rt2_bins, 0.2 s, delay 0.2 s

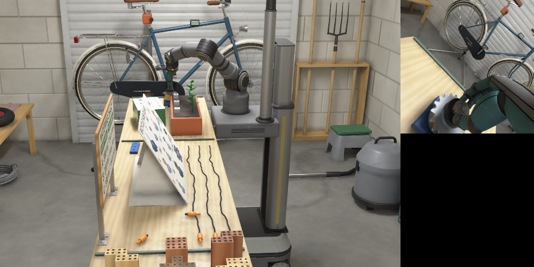R 389 -245 99, 0 1 -100, 0 -100 -1, 20, tips 14 24 104, 20 57 105, 5 56 105. Base. Camera 383 2316 766, -6 -94 -34, -100 6 0

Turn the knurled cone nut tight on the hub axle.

0 128 128 128 128 128 65 238 128 128 128 128 128 128 128 128 128 128 128 128
